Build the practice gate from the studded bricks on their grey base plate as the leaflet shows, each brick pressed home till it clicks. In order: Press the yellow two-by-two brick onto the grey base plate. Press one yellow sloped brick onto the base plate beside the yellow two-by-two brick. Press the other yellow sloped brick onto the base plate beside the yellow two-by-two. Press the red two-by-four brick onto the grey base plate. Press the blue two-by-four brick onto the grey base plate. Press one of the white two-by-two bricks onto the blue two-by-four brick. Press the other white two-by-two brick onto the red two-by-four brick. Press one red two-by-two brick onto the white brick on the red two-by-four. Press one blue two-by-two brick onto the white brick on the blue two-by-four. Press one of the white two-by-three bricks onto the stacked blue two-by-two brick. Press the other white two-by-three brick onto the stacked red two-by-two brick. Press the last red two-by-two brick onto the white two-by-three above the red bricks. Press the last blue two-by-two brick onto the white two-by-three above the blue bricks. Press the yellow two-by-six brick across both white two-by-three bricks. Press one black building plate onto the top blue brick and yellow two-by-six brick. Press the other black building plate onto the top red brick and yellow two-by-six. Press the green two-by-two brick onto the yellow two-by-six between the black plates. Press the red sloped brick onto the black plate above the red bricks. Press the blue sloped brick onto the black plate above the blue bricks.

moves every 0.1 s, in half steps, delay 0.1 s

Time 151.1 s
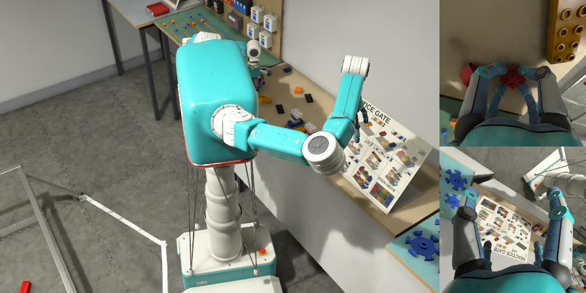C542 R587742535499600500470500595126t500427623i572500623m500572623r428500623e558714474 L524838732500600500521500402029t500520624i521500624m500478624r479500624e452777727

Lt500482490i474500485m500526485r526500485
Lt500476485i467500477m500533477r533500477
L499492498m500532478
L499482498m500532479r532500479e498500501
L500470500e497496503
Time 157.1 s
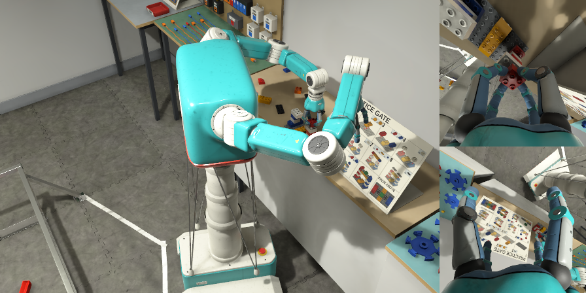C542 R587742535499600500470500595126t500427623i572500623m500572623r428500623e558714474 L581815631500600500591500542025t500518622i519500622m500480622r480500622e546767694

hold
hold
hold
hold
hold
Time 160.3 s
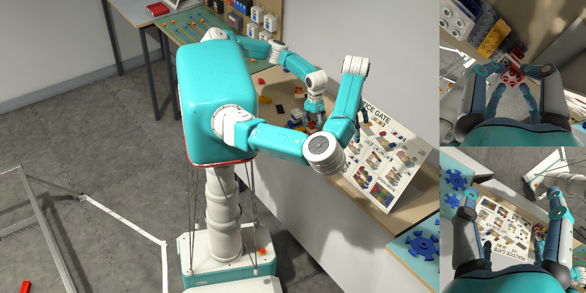C542 R587742535499600500470500595126t500427623i572500623m500572623r428500623e558714474 L581815631502600501591498542039t500526622i526500623m500473623r473500623e546767694

L498452501i501500500
L499462498e510476502
L499478498e508480501
hold
hold
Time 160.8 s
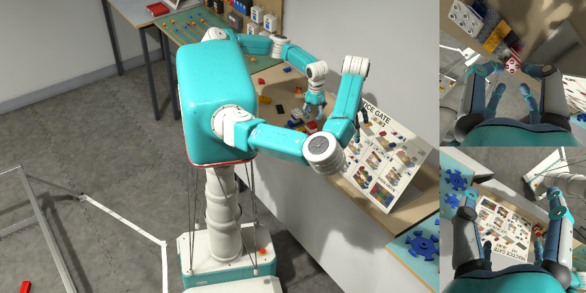C542 R587742535499600500470500595126t500427623i572500623m500572623r428500623e558714474 L581805631502600501591498542040t500527622i527500623m500473623r472500623e548761695

hold
B500501495
B500501481
R497498497 L499498499 B499501463
B499500449
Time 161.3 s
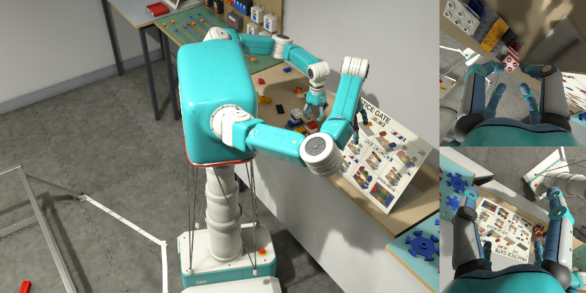C542 R585742532499600500473500596126t500427623i572500623m500572623r428500623e556714473 L583805628502600501592498539040t500527622i527500623m500473623r472500623e550761694

L497496497 B500498446
R500498500 B500496449
B500494460
B500493478
R499496502
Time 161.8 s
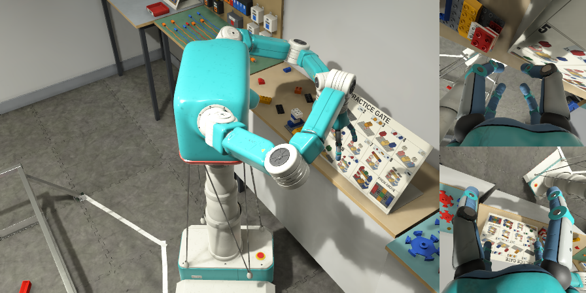C542 R573742517499600500490500599126t500427623i572500623m500572623r428500623e532714463 L587805612502600501597498523040t500527622i527500623m500473623r472500623e566761682

R499496504 L498498503
hold
R497498500
hold
hold
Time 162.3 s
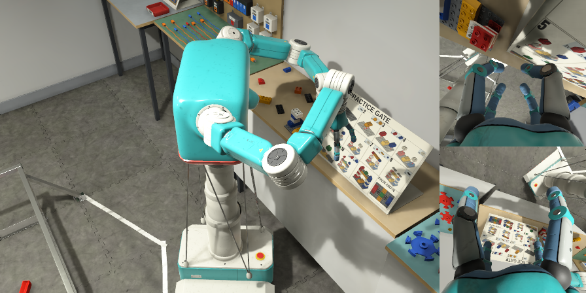C542 R572742517499600500490500600126t500427623i572500623m500572623r428500623e531714463 L586805612502600501597498522040t500527622i527500623m500473623r472500623e567761681

L499480502500494500500t500502500i502500500m500498500r499500500e506480505 B500500500
L501462508500488500500e510460510
L506454529500482500500e505462524
L513460552500476500500r499500500
L521486576499472502500
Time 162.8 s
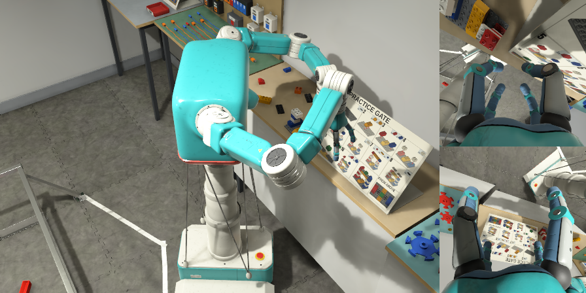C542 R572742517499600500490500600126t500427623i572500623m500572623r428500623e531714463 L587798616502600501595498533044t500529622i529500623m500471623r472500623e568755684

L523514589499470502500
L526532596500468500500
L530538594500466500500
L536538592500466500500
L542538588500468500500
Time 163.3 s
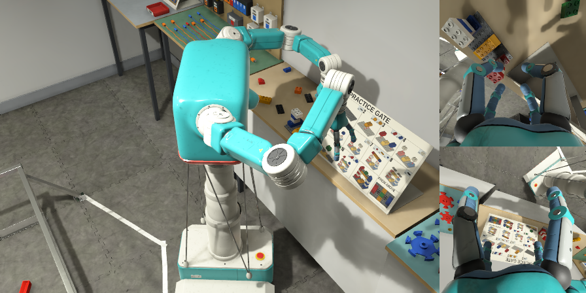C542 R572742517499600500490500600126t500427623i572500623m500572623r428500623e531714463 L595804641501600500581499559044t500529622i529500623m500471623r471500623e561755702

L548538586500468500500
L555540581500466500500
L561538575500466500500
L566538572500468500500
L569538568500468500500
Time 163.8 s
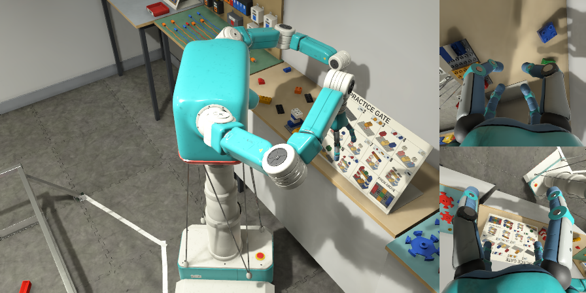C542 R572742517499600500490500600126t500427623i572500623m500572623r428500623e531714463 L610815663500600500558500581044t500529622i529500623m500471623r471500623e555758710

L568540563500468500500
L559544554501470498500
L548548543501474498500
L529544529501480498500
L512536514501486498500
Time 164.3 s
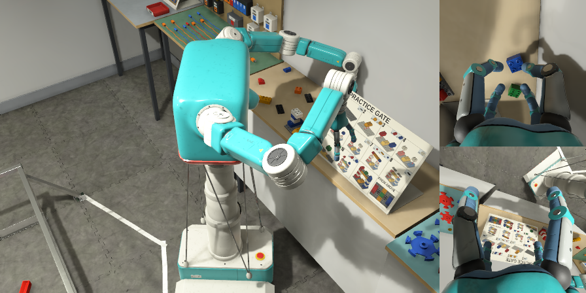C542 R572742517499600500490500600126t500427623i572500623m500572623r428500623e531714463 L626828678499600500534500594044t500529622i529500623m500471623r471500623e559761702

L502520504
L499504502498498499500
hold
hold
L497508498
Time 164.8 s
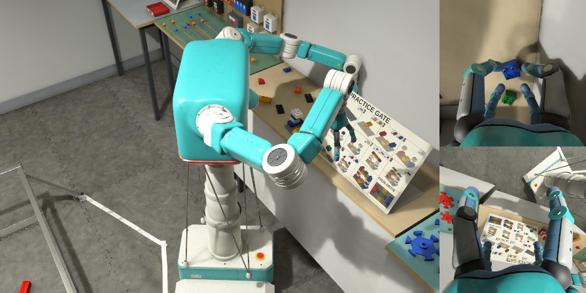C542 R572742517499600500490500600126t500427623i572500623m500572623r428500623e531714463 L627832679500600499530501595044t500529622i529500623m500471623r471500623e559763700

L495520496
L494526495
L497522498
L497512500503500500500
hold
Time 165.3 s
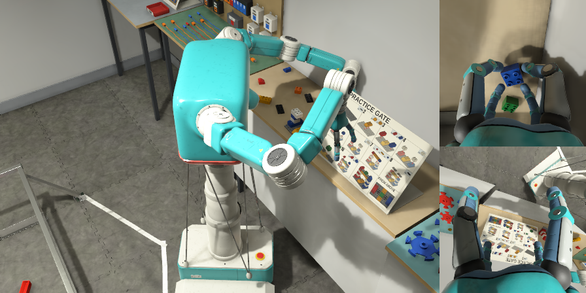C542 R572742517499600500490500600126t500427623i572500623m500572623r428500623e531714463 L627838679500600500530500595044t500529622i529500623m500471623r471500623e559766698

hold
hold
Lt500497500i496500500m500504500r505500500
hold
Lt500497500i496500500m500504500
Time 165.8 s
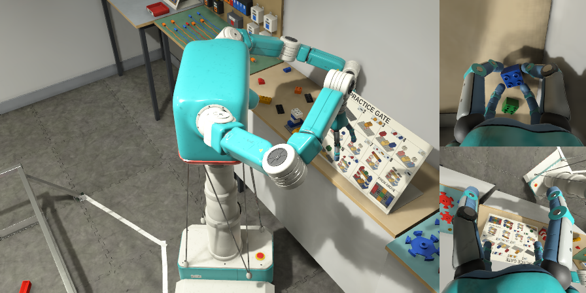C542 R572742517499600500490500600126t500427623i572500623m500572623r428500623e531714463 L626838679500600501530499595041t500527622i528500623m500472623r473500623e559766698

Lt500497500i496500500m500504500r505500500
Lt500497500i496500500m500504500r505500500
Lt500497500i496500500m500504500r505500500
Lt500497501i501500500m500504500r501500500
Lt500497499i494500498m500506498r507500497
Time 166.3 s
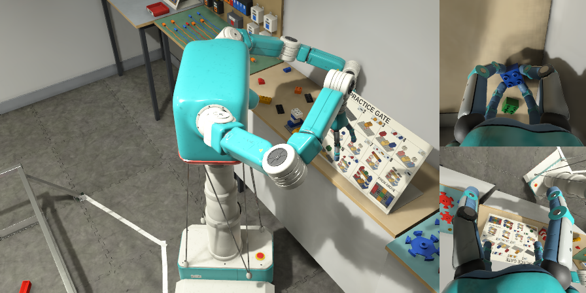C542 R572742517499600500490500600126t500427623i572500623m500572623r428500623e531714463 L626838679500600501530499595033t500523623i524500623m500477623r478500624e559766698

Lt500488495i480500491m500519491r520500490
Lt500480489i469500482m500529482r531500481
L498490499498502499500t500478487i468500479m500530480r531500479
L496474499t500479488i469500480m500528482r530500481
L481458496500508500500t500480488
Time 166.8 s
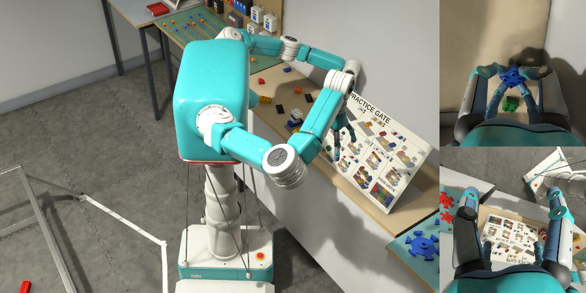C542 R572742517499600500490500600126t500427623i572500623m500572623r428500623e531714463 L626837678500600500531500595026t500520622i521500622m500481621r482500622e559766698

L458452486500516500500
L433452480500520500500
L413456476500524500500
L406460472499526502500
L403462470499528502500
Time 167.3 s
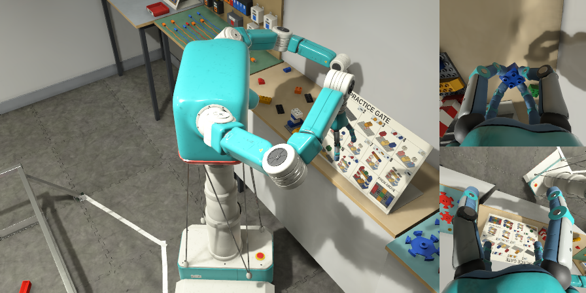C542 R572742517499600500490500600126t500427623i572500623m500572623r428500623e531714463 L611825674501600500547499589026t500520621i521500622m500481621r482500622e552762712

L403462470499528502500
L403462470499526502500
L403462470499526502500
L403462470500528500500
L409466472500526500500
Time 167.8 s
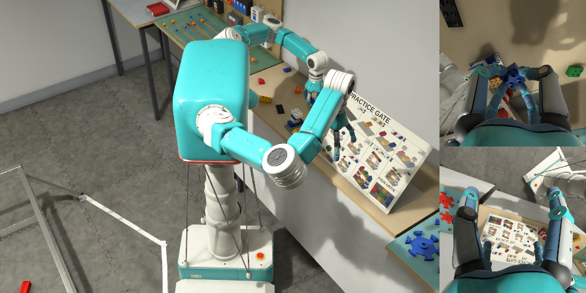C542 R572742517499600500490500600126t500427623i572500623m500572623r428500623e531714463 L584815666501600500567500574026t500520621i521500622m500481621r482500622e542757723

L415476474499524502500
L433492480500518503500
L460510487500512503500
L480516493499508502500
hold
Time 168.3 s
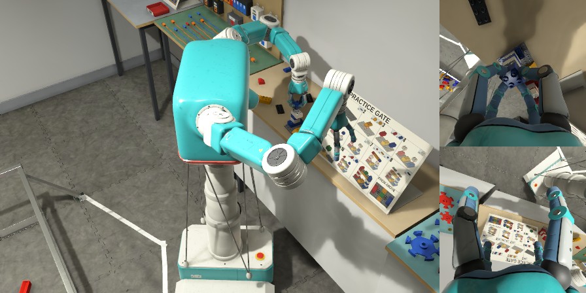C542 R572742517499600500490500600126t500427623i572500623m500572623r428500623e531714463 L567813660500600500579500561026t500520621i521500622m500481621r482500622e539756726

hold
L500498500
hold
hold
L502504501503504500500
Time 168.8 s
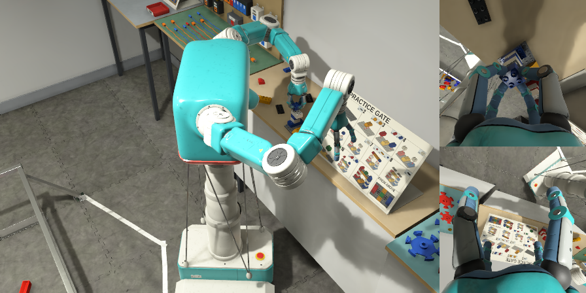C542 R572742517499600500490500600126t500427623i572500623m500572623r428500623e531714463 L567814660500600500580500560026t500520621i521500622m500481621r482500622e538756726

L503510502504506498500
L502508501
L498504499500502500500
L498504496
L498504496
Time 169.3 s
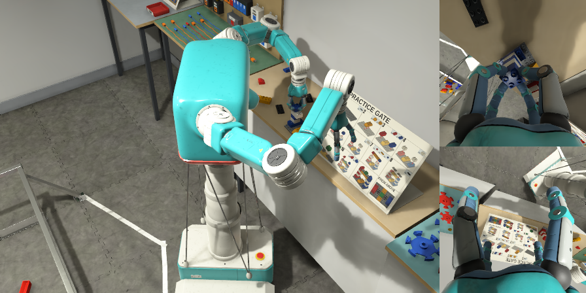C542 R572742517499600500490500600126t500427623i572500623m500572623r428500623e531714463 L567817660500600501582499558026t500520621i521500622m500481621r482500622e539758726

L498508499t500480488i469501480m501528482r529501481
L497514500i469501480m501528482r529501481
L497516500i469501481m501528483r529501482
L499516502i469501481m501528483r529501482
L499516502i469501481m501528483r529501482
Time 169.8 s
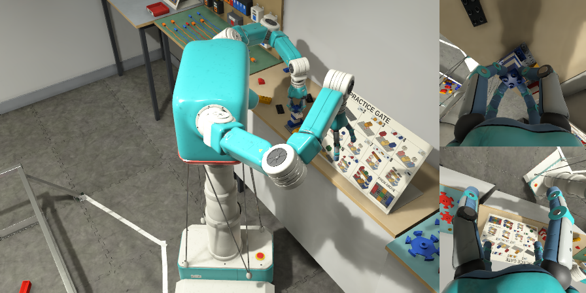C542 R572742517499600500490500600126t500427623i572500623m500572623r428500623e531714463 L567818660501600501582498558025t500520621i521500621m500481621r482500621e539759725

Lt500481489m500529481r530500480
hold
hold
L497506500500500500500t500490495i483500492m500516492r516500492
L498500499t500499500i499500500m500500501r501500500
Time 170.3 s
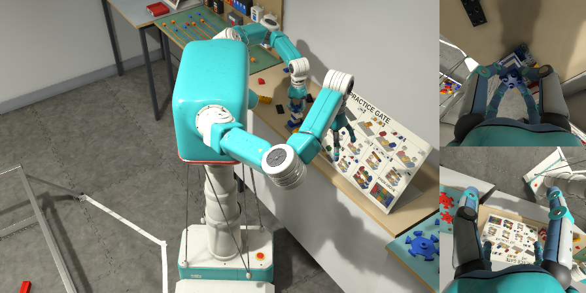C542 R572742516499600500490500600126t500427623i572500623m500572623r428500623e531714463 L567818660501600501582498557025t500520621i521500621m500481621r482500621e539759725

L500500500t500501500i501500500m500499500r499500500
Lt500502500i502500500m500498500r498500500
L498500499t500502500m500498500r498500500
L498496499i501500500m500499500
L499484502
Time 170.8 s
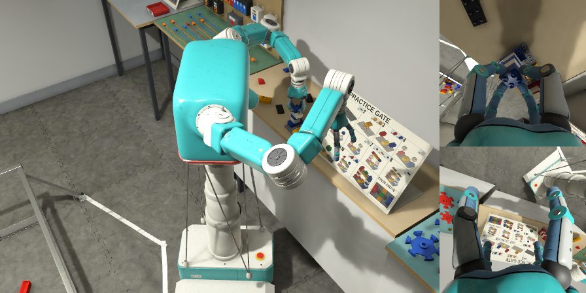C542 R572742517499600500490500600126t500427623i572500623m500572623r428500623e531714463 L567818660501600501582498557032t500523622i524500622m500478622r479500622e539759725

L499468502
L498456499t500499500
L498450499t500501500i501500500m500497500r496500500
L499454502t500502501i502500501m500496501r495500501
L499464502t500503501i503500501m500496501
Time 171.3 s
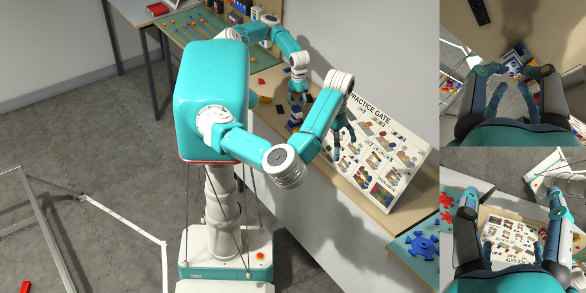C542 R572742517499600500490500600126t500427623i572500623m500572623r428500623e531714463 L567808660501600501582498558033t500524622i524500622m500477622r477500622e540755726

L498480499t500503501m500497501r497500501
L498492499
hold
hold
B499500505
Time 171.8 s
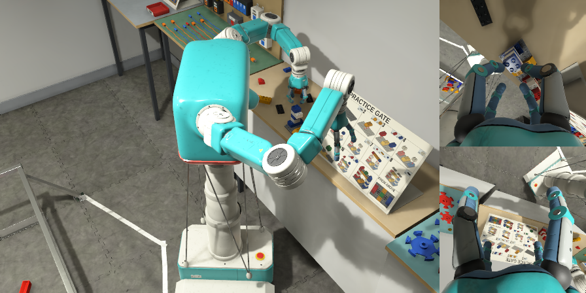C542 R572742517499600500490500600126t500427623i572500623m500572623r428500623e531714463 L567805660501600501582498557040t500527623i527500623m500473623r473500623e540752726

B498500518
B496500533
R498496503 L495498504 B495501538
B497502531
hold
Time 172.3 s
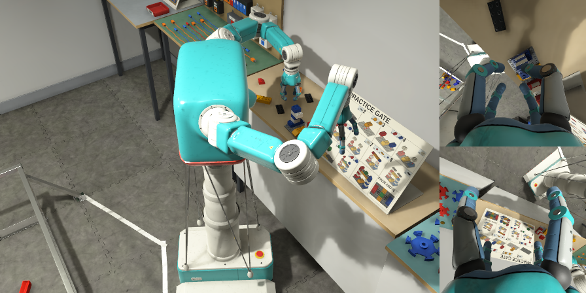C542 R577742524499600500482500598126t500427623i572500623m500572623r428500623e539714467 L559805666501600501577498564040t500527623i527500623m500473623r473500623e528752729

R503500497 L504498498
hold
L496496499
R494496500
hold
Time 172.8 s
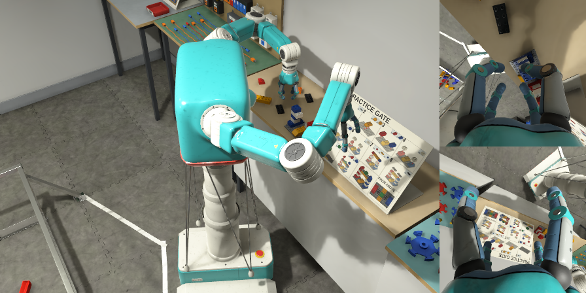C542 R578742526499600500480500598126t500427623i572500623m500572623r428500623e543714468 L558805667501600501575498566040t500527623i527500623m500473623r473500623e525752731

hold
hold
B500500500
Le497516497
Le491544492
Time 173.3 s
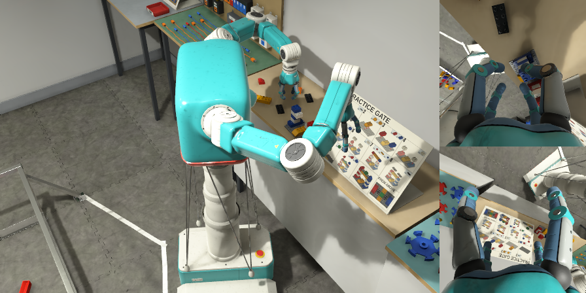C542 R579742525499600500480500598126t500427623i572500623m500572623r428500623e543714468 L559805667501600502575498566040t500527623i527500623m500473623r473500623e525752731

Le488558489
Le488562484
Le488562481
Le488566475
Le489558476
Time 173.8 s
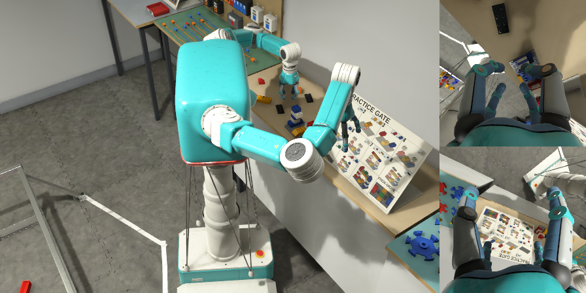C542 R578742525499600500480500598126t500427623i572500623m500572623r428500623e543714468 L559805667501600501575499566040t500527623i527500623m500473623r473500623e522767727

hold
hold
hold
L493492510500502500500t500504500i504500500m500496500r496500500e492482514
L484488523500506500500t500512500i512500500m500488500r488500500e482460532
